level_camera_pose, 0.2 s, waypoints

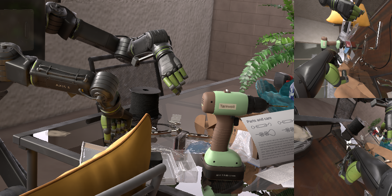R -73 476 1364, 3 100 4, 28 -5 96, 0, tips 18 36 106, 19 54 108, 7 45 63, -10 42 56, -22 42 51. L 133 363 1544, 59 80 -14, 16 6 98, 13, tips 17 -27 106, 17 -67 107, 7 -43 74, -10 -40 66, -21 -40 59. Camera 481, 2 24 97, 100 -7 0
R482619591503600504528495596000t500500500i500500500m500500500r500500500l500500500 L533591636559580486516506598013t500500500i500500500m500500500r500500500l500500500

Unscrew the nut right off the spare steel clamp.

Rt500497500i499502500r500501500l501499500 L533591636558580486516506598014t501501500i500499500m500500499r500499499l500500499
